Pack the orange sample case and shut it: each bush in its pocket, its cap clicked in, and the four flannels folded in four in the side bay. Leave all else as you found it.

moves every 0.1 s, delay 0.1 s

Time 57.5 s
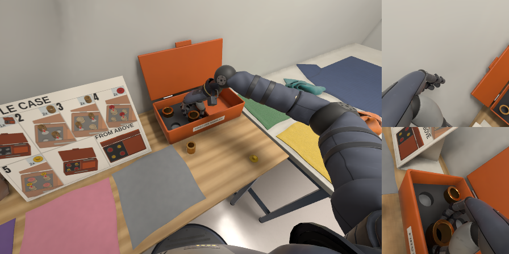C550 R504615364500600500405500530042t515514624i524571626m506571625r490543556l478542551e593571315 L455496363500600500514500401096t515512623i521394624m504394625r487393622l472396602e423496285 E492550

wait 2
R500499500
hold
R500500499t502517498i498491498m501492497
Rt501506499i499497499m500497499
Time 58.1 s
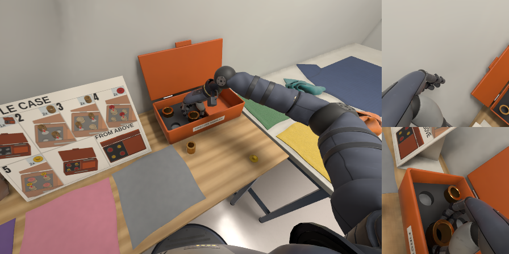C550 R504616364500600500405500530042t515514624i524571626m506571625r490543556l478542551e593571315 L455496363500600500514500401096t515512623i521394624m504394625r487393622l472396602e423496285 E492550

Rt500499500i500501500m500501500
Rt499498500i500502500m499502500
Rt499497500i500503500m500503500
Rt500497500i500504500m500504500
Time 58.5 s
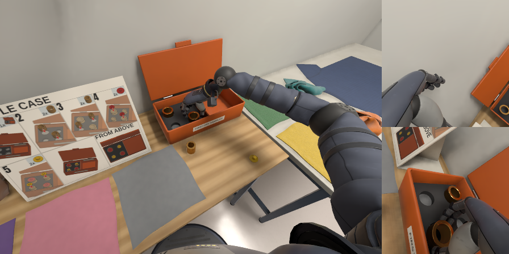C550 R504616364500600501405500530047t515511625i524573626m505573625r490543556l478542551e593571315 L455496363500600500514500401096t515512623i521394624m504394625r487393622l472396602e423496285 E492550

Rt500493500i500512500m500511500r500498504l500499504
Rt500497500m500510500l500499503
Rt500501500r500498507l501498506
R500500500m501502500r500500504l500500503
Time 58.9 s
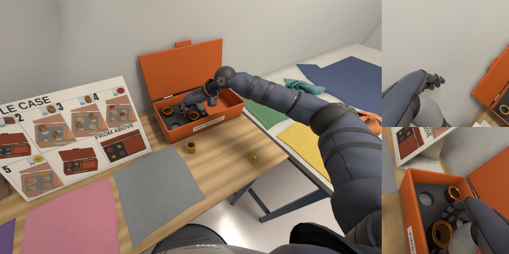C550 R504616364500600500405500530062t515507624i524584626m506584626r490541560l478540554e593571315 L455496363500600500514500401096t515512623i521394624m504394625r487393622l472396602e423496285 E492550

Rr500500504l500500503
Rr500500502l500500502
Rr500500502
Rr500500502
Rl500500501
R500499500r500499501
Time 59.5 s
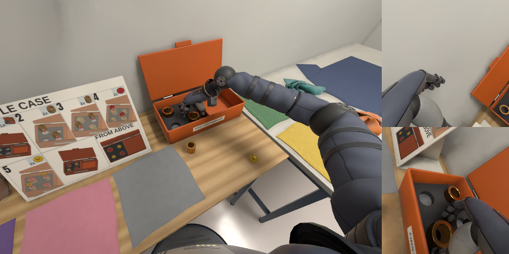C550 R504616365500600500405500530060t515509624i524585626m506584626r490541565l478540558e593571315 L455496363500600500514500401096t515512623i521394624m504394625r487393622l472396602e423496285 E492550

R500493500
R500485500l501499501
R500478499
R500474499e501485503
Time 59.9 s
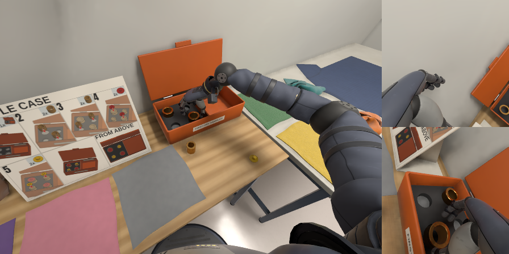C550 R504610364500600501405500530060t515509624i524585626m506584626r490540566l479539560e593569316 L455496363500600500514500401096t515512623i521394624m504394625r487393622l472396602e422496285 E492550

R500472499500501500500
R500473498500502500500
R499477492500505500500
R499483485500509500500
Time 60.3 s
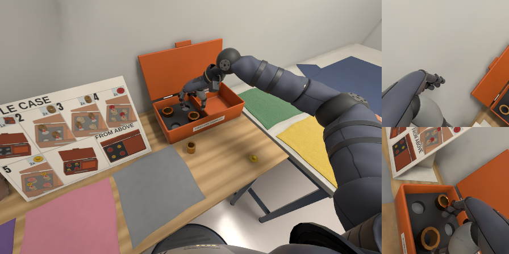C550 R504600363500600501406500534060t515509624i524585626m506584626r490540566l479539560e594563316 L455496363500600500514500401096t515512623i521394624m504394625r487393622l472396602e423496285 E492550

R499491480500513500500
R499497476499516500500
R498501474499516500500
R498501474500517500500
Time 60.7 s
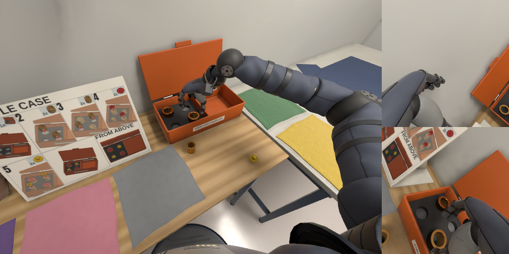C550 R503597354500600500415500553060t515509624i524585626m506584626r490540566l479539560e599561314 L455496363500600500514500401096t515512623i521394624m504394625r487393622l472396602e422496285 E492550

R498501474500517500500
R498501474500517500500e501496500
R499502473500517500500
R499501474500517500500
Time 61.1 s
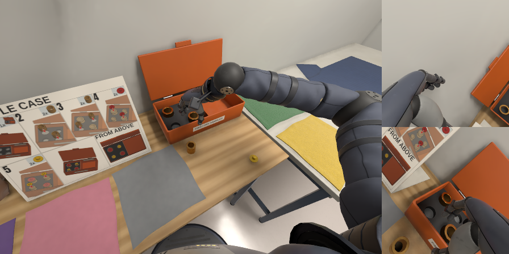C550 R503598342500600501431499572060t515509624i524585626m506584626r490540566l479539560e599560314 L455496363500600500514500401096t515512623i521394624m504394625r487393622l472396602e423496285 E492550

R498502475499516500500
R498503477499516500500
R498506482500514500500
R499511488500513499500
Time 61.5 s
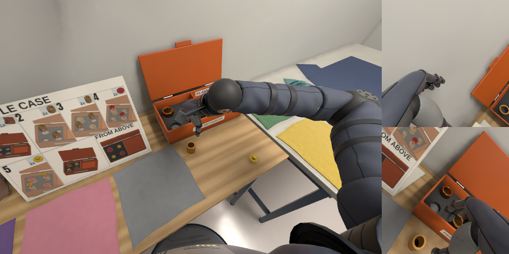C550 R502599333500600501449499586060t515509624i524585626m507584626r490540566l479539560e596562316 L455496363500600500514500401096t515512623i521394624m504394625r487393622l472396602e423496285 E492550

R499517492500511499500
R500521495500510500500
R500522498500510500500e493510502
R500523500499509500500
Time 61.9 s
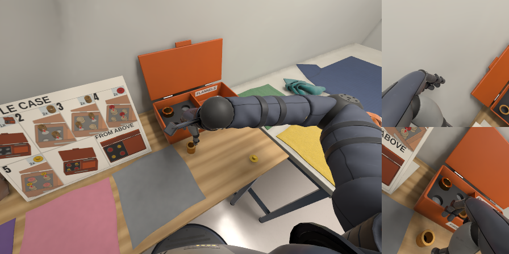C550 R502607331500600501464499593060t515509624i524585626m506584626r490540566l479539560e592566317 L455496363500600500514500401096t515512623i521394624m504394625r487393622l472396602e423496285 E492550

R500522500500509500500
R500523500500509500500
R500523500500508500500
R500522500500508500500
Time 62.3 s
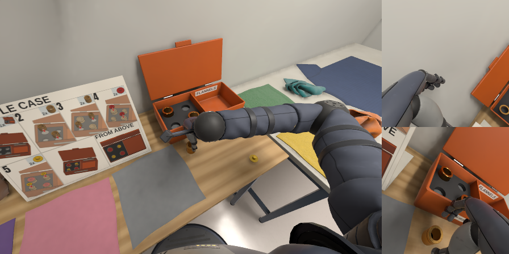C550 R502617331500600500476500597060t515509624i524585626m507584626r490540566l479539560e589572317 L455496363500600500514500401096t515512623i521394624m504394625r487393622l472396602e423496285 E492550

R500520500500508500500
R500518500500507499500
R500511500500504499500
hold
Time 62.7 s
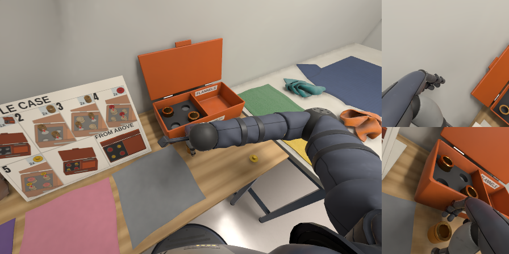C550 R502624331501600500485500599060t515509624i524585626m506584626r490540566l479539560e586577316 L455496363500600500514500401096t515512623i521394624m504394625r487393622l472396602e423496285 E492550

hold
hold
Rt500505500i500496500m500495500
hold
